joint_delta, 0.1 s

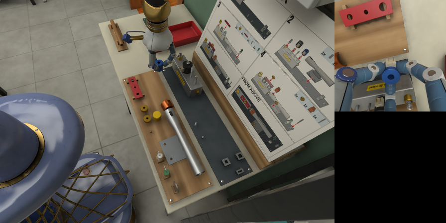R joints -2 38 11 99 -10 44 -16, 537 81 77, 0 0 -100, 84 55 0, 24, tips 0 -18 146, 17 10 146, -18 11 146. Torso joints 542. Base. Camera 278 -332 593, 29 40 -87, 82 -57 2

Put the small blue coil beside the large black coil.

R553494515447497565409485t500510496i487493493m513492493 B500500500
